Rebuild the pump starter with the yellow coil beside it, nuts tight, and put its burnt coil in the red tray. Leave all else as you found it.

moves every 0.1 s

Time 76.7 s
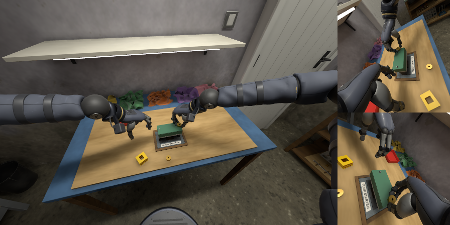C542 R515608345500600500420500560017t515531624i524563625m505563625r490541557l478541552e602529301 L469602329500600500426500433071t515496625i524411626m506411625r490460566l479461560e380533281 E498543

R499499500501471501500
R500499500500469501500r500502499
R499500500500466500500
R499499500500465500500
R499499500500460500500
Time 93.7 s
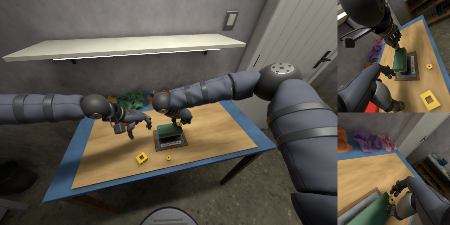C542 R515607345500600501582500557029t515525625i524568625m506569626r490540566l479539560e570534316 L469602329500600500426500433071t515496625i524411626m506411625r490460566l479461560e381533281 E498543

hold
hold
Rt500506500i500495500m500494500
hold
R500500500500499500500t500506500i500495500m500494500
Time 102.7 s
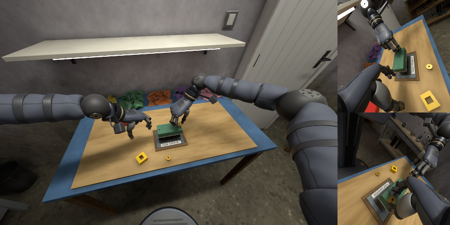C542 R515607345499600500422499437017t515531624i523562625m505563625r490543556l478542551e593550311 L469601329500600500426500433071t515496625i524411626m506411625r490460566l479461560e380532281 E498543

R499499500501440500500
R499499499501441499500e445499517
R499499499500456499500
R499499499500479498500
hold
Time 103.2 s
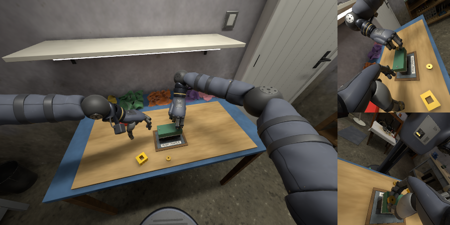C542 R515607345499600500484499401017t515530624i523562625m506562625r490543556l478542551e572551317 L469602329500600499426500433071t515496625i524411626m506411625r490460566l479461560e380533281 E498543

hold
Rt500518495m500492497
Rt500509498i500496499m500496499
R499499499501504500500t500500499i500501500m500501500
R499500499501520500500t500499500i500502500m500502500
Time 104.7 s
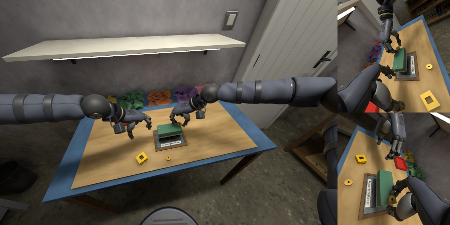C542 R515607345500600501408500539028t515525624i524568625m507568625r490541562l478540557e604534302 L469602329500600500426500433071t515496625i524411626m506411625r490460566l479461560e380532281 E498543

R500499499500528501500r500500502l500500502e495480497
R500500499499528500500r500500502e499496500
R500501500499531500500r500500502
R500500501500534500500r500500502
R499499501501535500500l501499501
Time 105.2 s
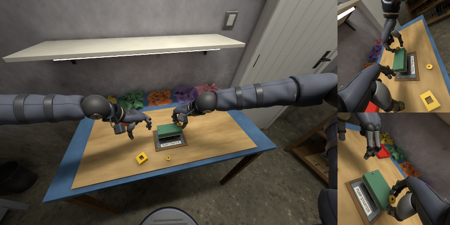C542 R515607345500600500438500579029t515525624i524568625m507568625r490541565l478540559e602530302 L469602329500600500426500433071t515496625i524411626m506411625r490460566l479461560e380533281 E498543

R499499500501539500500r500499501
R500500501500549500500
R500500501500557500500e456499522
R499500501500560500500
R499500500500561500500e446502519
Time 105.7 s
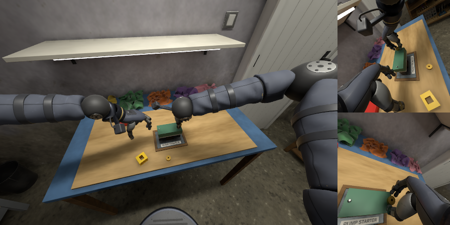C542 R515607345499600501536500593029t515525624i524568625m507568625r490540566l479539560e585532311 L469602329500600500426500433071t515496625i524411626m506411625r490460566l479461560e380533281 E498543

R500500499499561500500
R500500499499551500500e460508511
R500501498499528499500
R500500499499509499500
hold
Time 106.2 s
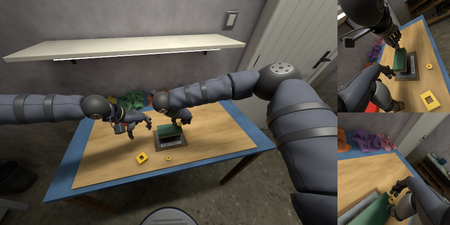C542 R515607345500600501582500557029t515525624i524568625m507568625r490540566l479539560e569534316 L469602329500600500426500433071t515496625i524411626m506411625r490460566l479461560e380533281 E498543

hold
Rt500504500i500497500m500496500
hold
R500500500500499500500i500497500m500496500
Rt500503500i500497500m500496500
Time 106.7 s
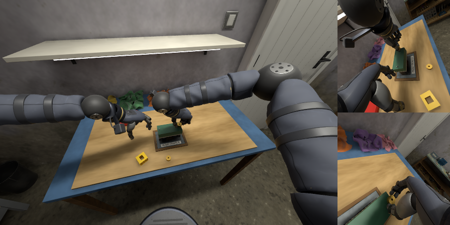C542 R515607345500600500582500558022t515528624i524565625m507565625r490540566l479539560e569534316 L469602329500600500426500433071t515496625i524411626m506411625r490460566l479461560e380533281 E498543

R500500500500499500500t500498500i500497500m500496500
R500500500500495500500i500496500m500501500
R500500500500477500500t500504499i500499500m500498499
R500500500500457501500t501513497i499496499m499495498r500501498l500501498e532492491
R500500499500447501500t501516496i499495498m499493497r500500497l501500497
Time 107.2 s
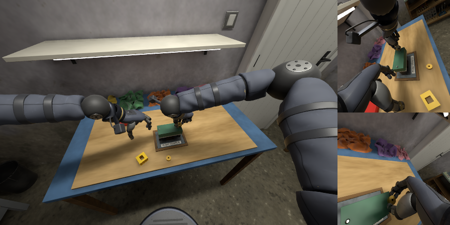C542 R515607345499600500549500587019t516530624i523563625m506563625r490541565l479539559e576532314 L469602329500600500426500433071t515496625i524411626m506411625r490460566l479461560e381533281 E498543

R501499499501445500500t501516496i499493498m500492497r500500497l501500497e546496484
R501499500501444500500t500516495i499492497m500491496r500500497l501500497
R501499500500445500500t499518494i499491497m500490496r500500497e547501478
R500499500500450500500r500500497l500500498
R500500500500456501500r500500497l500500498e524494484
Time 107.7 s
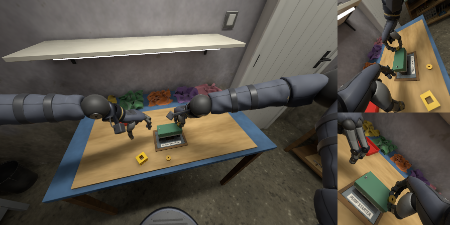C542 R515607345501600500462500593017t517531624i524563625m506563625r490540561l479539555e599532305 L469602329500600500426500433071t515496625i524411626m506411625r490460566l479461560e380533281 E498543

R500500500500461501500l500500498
R500499500500466500500r500501497l500501498
R500499500500470500500t499516495i498493498m500491497
R500500500500472501500t498511497i499495499m500493498l500501499e503502498
R500500501500472501500m500493497r499501499l500501499
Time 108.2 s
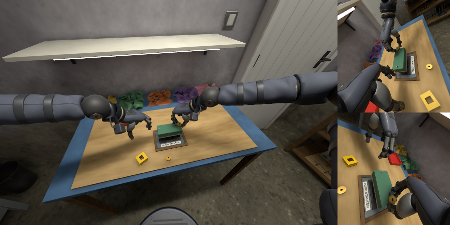C542 R515607345500600500413500549018t516530624i524563625m506563625r491541557l479540552e603530301 L469602329500600500426500433071t515496625i524411626m506411625r490460566l479461560e380532281 E498543

R500500501501470500500i499495498
R500500500500468500500t499514496i499494498m500492497r499501499l500501499
R500500500500467500500t499517495m500492497r500502499e497526508
R500500500500460500500t500519494i499493498m500490496
R500500500500452500500
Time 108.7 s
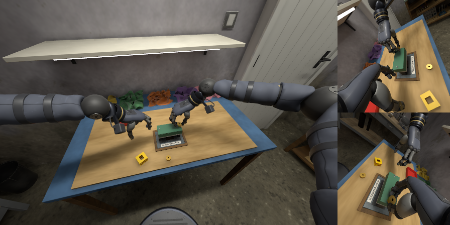C542 R515607345500600500401500485017t515531624i524562625m507563625r490543556l478542551e602544305 L469602329500600500426500433071t515496625i524411626m506411625r490460566l479461560e380533281 E498543

R500500500500447500500e466518521
R499500500500444500500
R499500499501443499500e451507521
R499500499501444499500
R499500500500444499500e449499513
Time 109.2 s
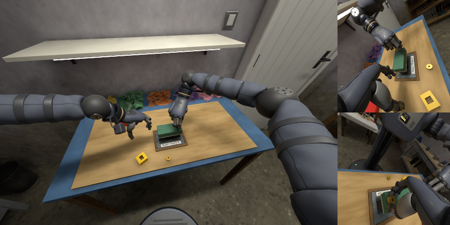C542 R515607345498600501461500408017t515531624i524562625m507563625r490543556l478542551e580551316 L469602329500600500426500433071t515496625i524411626m506411625r490460566l479461560e380533281 E498543

R500500499500444499500
R499498499500460499500
R499497499500482498500
R500496499
R500495499
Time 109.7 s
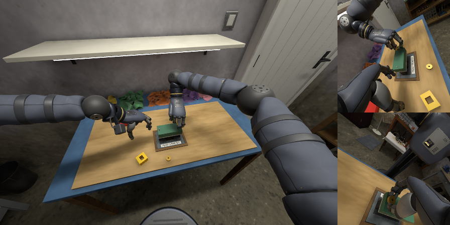C542 R515606345499600499507500400017t515530624i524562625m507563625r490543556l478542551e566551318 L469602329500600500426500433071t515496625i524411626m506411625r490460566l479461560e380533281 E498543

Rt500514495i498495498m499492496
Rt500512496i498496499m499493497
R501499500501500500500
R501499500
hold
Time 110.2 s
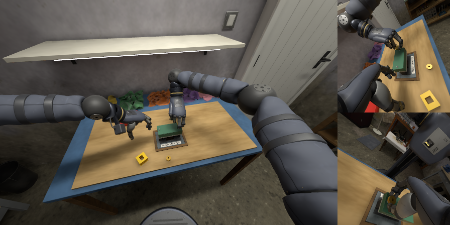C542 R515606345499600501507501400018t515530624i523563625m506563625r490543556l478542551e567550318 L469602329500600500426500433071t515496625i524411626m506411625r490460566l479461560e380533281 E498543

R501498500500504500500e502497500
R502496499500508500500e507494499
R506495498500520500500 L504499502500497500500
R510497496500534500500 L510499503500492500500
R514499495500543500500t500514496i499494498m500492497e549500488 L521500507500482501500e519500523
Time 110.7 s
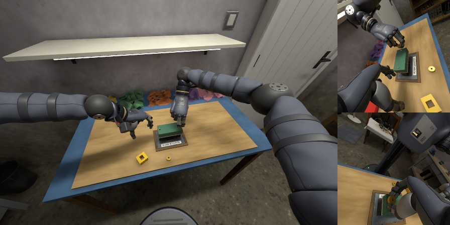C542 R518604344500600501469501405018t515530624i523563625m506563625r490543556l478542551e576548317 L472602330500600499432500427071t515496625i524411626m506411625r490460566l479461560e382532283 E498543

R515499494499547501500t500516495i499493498m500491496e554497482 L532499512500472501500e535500537
R515498494499548501500t501518494i499492497m500490495e556497477 L542498517500463500500e553501548
R515498495500549501500e554496473 L549498521501456500500e571498552
R515499495500549501500m500490496e551493469 L548498520501456500500e579496545
R515500494500548501500i499493498e546491467 L543498517501461500500e576498533
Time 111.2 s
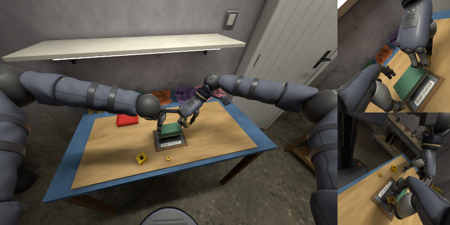C542 R525603341500600500410500457017t515530624i523562624m506563624r490543556l478542551e604546304 L493601339500600499490499401071t515496625i524411626m506411625r490460566l479461560e412531306 E498543

R514504494500548500500e539490467 L531505511501471500500e557503521
R512511494500548500500e532489469 L518515506500482500500e537508512
R510516495500543500500e523489475 L507521503500491500500
R508517496500536501500e512488484 L501521502
R508518497500532501500e508491489 L500520501
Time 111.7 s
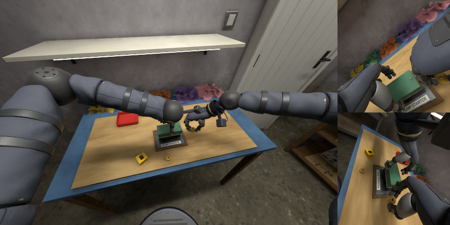C542 R532611339500600500409500541017t515531624i524562625m507563625r490543556l478542551e619540290 L502609342500600500521500402071t515496625i524411626m506411625r490460566l479461560e430535313 E498543

R508518496500531500500e508505492 L500516500
R508519496500531500500e511523492 L500511499
R509519497500532500500e509534494 L500507500
R510521497500535500500e506540496 L500504500e501503501
R511523497500540500500
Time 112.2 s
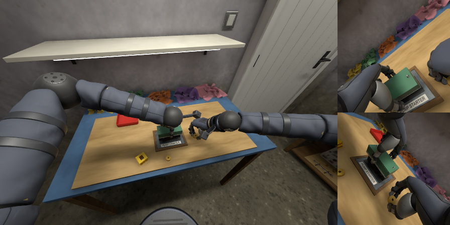C542 R536621336500600500443500582017t515531624i524562625m507563625r490543556l478542551e623552286 L502614343500600500521500402071t515496625i524411626m506411625r490460566l479461560e431539313 E498543

R510523497501536500500
R506519499501525500500 L499500500
R503515500500513500500
R501512500500505500500t501512497i499496499m499492497
R500508499
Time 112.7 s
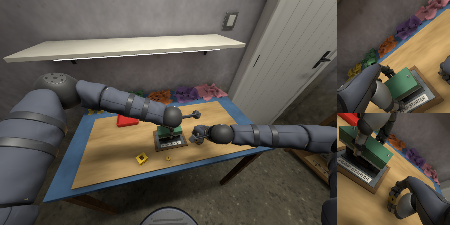C542 R539631336499600500479499598018t515530624i524562625m506563625r490543556l478542551e621562288 L502615342500600500521500402071t515496625i524411626m506411625r490460566l479461560e431539313 E498543

R500503499500500499500
hold
R500501500
Rt500512496
Rt500506498i499498499m500496498 Lt500497500i500504500m500505500
Rt500500501i500500501m500499500
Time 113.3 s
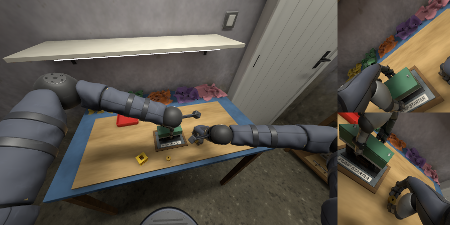C542 R539631336500600500479500598018t515530624i524563625m506563625r490543556l478542551e620562289 L502615343500600500521500402069t515496625i524412626m506412625r490460566l479461560e431539314 E498543

Rt500499500i500502500m500502500 Li500504500m500505500
Rt500498500i500503500m500503500 Lt500498500i500504500m500505500
R500496500t500497499i500504499m500504500 Lt500497500i500504500m500505500
R500488500500499500500t500492500i500508500m500508500r500499502l500499501 Li500504500m500505500
R501474502500492500500t500484500i500515500m500515500r500496503l501497503 L500500500t500497500i500505500m501500500
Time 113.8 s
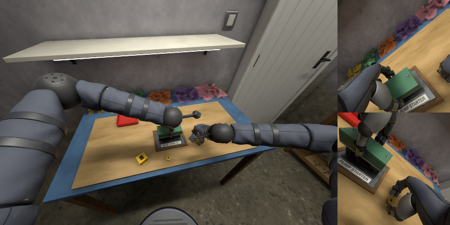C542 R540629335500600500479500598029t515525624i524568625m506569625r490543556l478541551e621561288 L502615342500600500521500402058t515491625i524418626m506419625r490460566l479461560e431539313 E498543

R502460504500483500500t500480500i500520500m500519500r500499505l501498505 Lt500497500i500505500
R503451506500475500500t500485500i500515500r500499503e513470484 Li500500499m500499500e500501500
R503451507500471500500r500500502l500500502e511470484 Lt500494499i500503499m500504499l500500499
R502458507500474501500m501503500r500501504l500500502 Lt501486498i499508499m499509498r500500497l500500497
R502470505500481501500r500501504 Lt501480498i499512499m500512498
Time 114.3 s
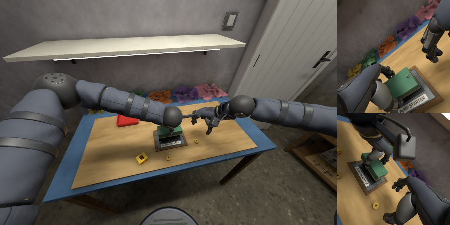C542 R541604339499600500438499578068t515505624i524588625m506588625r490541563l478539557e626548281 L502615343500600500521500402053t515488624i524420625m506420625r490460564l479460558e431539313 E498543

R501484503500489500500l500500502 Lt501481498i499512499r500500497l501500497
R500494501r500499502l500500502 Lt502478497i499514498m500513497r500500497
L500498499r500500497l501500498
Rl501500501 L500496499m499512497r500500497l500500498
L501492499
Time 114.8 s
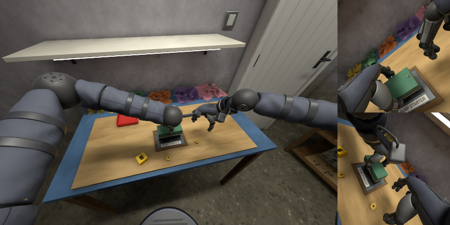C542 R541602339500600500433499574068t515505624i524588625m507588625r490541566l478539559e627547280 L502614342500600500521500402053t515488624i524421625m507421625r491460560l479460555e431539313 E498543

L500488499t501478497r500499497l500500498
L500484499
R500500499 L500480499
L500481500r499499499l500499498
L500486500e499489497
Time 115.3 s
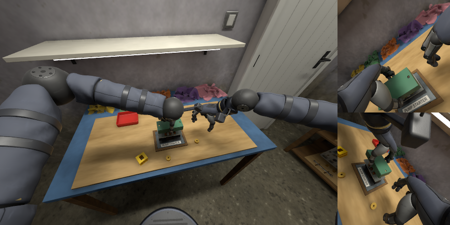C542 R541602339500600500433499574068t515505624i524588625m507588625r490540566l479539559e627547280 L502606342500600500521500402053t515489624i524421625m506421625r490459557l479460552e430535312 E498543

L500492501
L500497500r500499499l500499499
hold
hold
hold
L496498504500503500500
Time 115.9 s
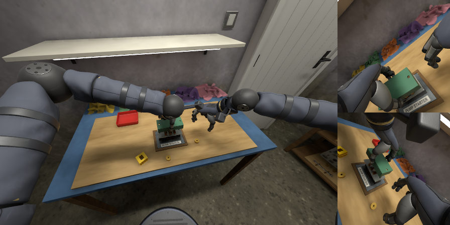C542 R541601339500600500433499574068t515505624i524588625m507588625r490540566l479539559e627546280 L502603343500600500520500402053t515489624i524421625m506421625r490458556l478459551e430533312 E498543

R499500500 L491495510500507500500
R493499500500502500500 L482493521500514500500
R485499501500505500500 L474492531500521499500
R472498502500511500500 L468491537500526499500
R461497503500515500500 L467491538500527500500e460503484
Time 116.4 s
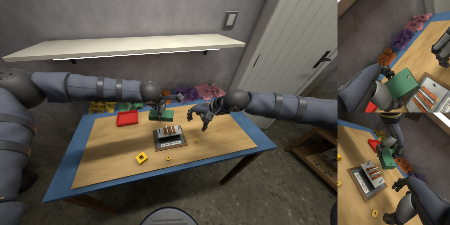C542 R533601340499600500442499582068t515505624i524588625m507588625r490540566l479539559e623546286 L490599357500600499485499401053t515489624i524421625m506421625r490458556l478459551e413534307 E498543

R453496503500518500500 L472498533501522500500e472505488
R449496504500520500500 L479508525501517499500e481512493
R449496504500520500500 L484526519500514500500e489519498
R452497503500518500500 L485540517500513500500e494523501
R463502502500514500500 L485547517500513500500
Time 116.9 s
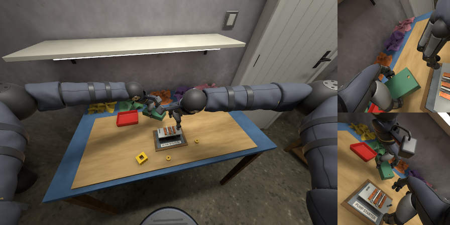C542 R507599342500600500472500596068t515505624i524588625m507588625r490540566l479539559e597542308 L480611370500600499456500410053t515489624i524421625m506421625r490458556l478459551e404541304 E498543

R476510502500510500500 L485547517500512500500
R489524501e482510509 L489541513501509500500
R497536500e492517505 L494531509501506500500
R501536499e496518503 L497520504
R501529499 L499512501500501500500
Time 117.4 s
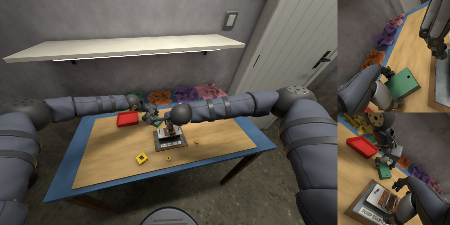C542 R502615342500600500479500598068t515505624i524588625m507588625r490540566l479539559e587549313 L475630375500600500446500416053t515489624i524421625m506421625r490458556l478459551e405554305 E498543

R500519499
R500512499
hold
R500501500500501500500
hold
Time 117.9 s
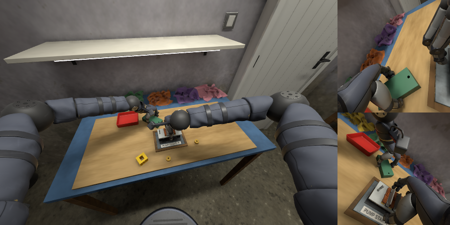C542 R502620342500600500479500598068t515505624i524588625m507588625r490540566l479539559e587553313 L475631375500600500446500416053t515489625i524421625m506421625r490458556l478459551e405555306 E498543

hold
R501500500t500505500i500495500m500496500 L500500499t501483498i499509499m500509498r500499500
R501501501t500513500i500488500m500488500 Lt500494500i500503500m500503500
Rt500507500i500493500m500492500 Lt500501500i500499500m500499500r500501500
R500500500t500506500i500498500m500498500 L500498500t500502500i500498500m500498500r500501500
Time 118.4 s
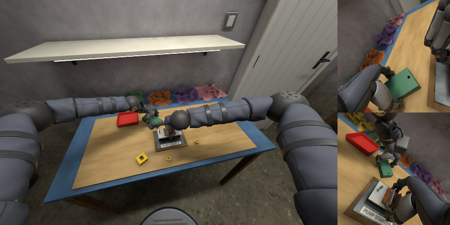C542 R502620343500600500479500598055t515511624i524581625m507581625r490540566l479539559e587553313 L475631375500600500446500416055t515490625i524421625m506421625r490458556l478459551e405555306 E498543

Rt501514499i499495500m499497499r500500497l500500498 L500493500t500503500i500497500m500497500
Rt501522497i499491499m499493498 L500484500t500504500i500496500m500496500
Ri499490499m500491498r500500497l501500497 L500470498500501500500t500505500i500493500m500493500r500500503l501502502
Rt502522497i499487499m500489498r500500497 L500459493t500502500r500501503l500502505
Rt502522496l501501498 L498460480500503500500r500501507l500501504e483477488
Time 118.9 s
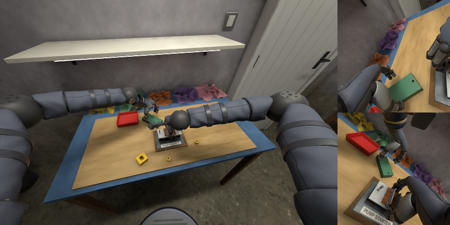C542 R502620343500600500479500598053t515513624i523581625m506581625r490540562l479539556e587553313 L475617373500600500444500417068t515496625i524413625m506412625r490459559l478461554e402549304 E498543

Rr500500497l500500498 L495467466500506500500l500501503e476478482
Rl500500498 L494477455500507500500l500499503e474483479
Rt501522496r500500497l500500498 L493485450500508500500r500500502l500500503
L493490447499509500500r500500502
R500499500 L493491447499509500500r500500502
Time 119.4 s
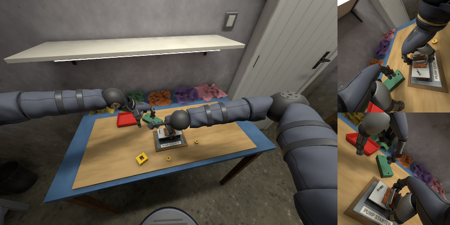C542 R502620343500600500479500598053t515514624i523581626m506581625r491540558l479540553e587553313 L472607351500600501434501425068t514495625i524412625m506412625r490460565l478461558e388541292 E498543

R500496500r499501498l500501499 L493491450499508500500l501500501
R500492500 L494491454499508500500l501500501e482495477
R500487500 L496493465499506501500
R500483500r500502499l500501499 L498496478499504500500
R500480500 L499499490
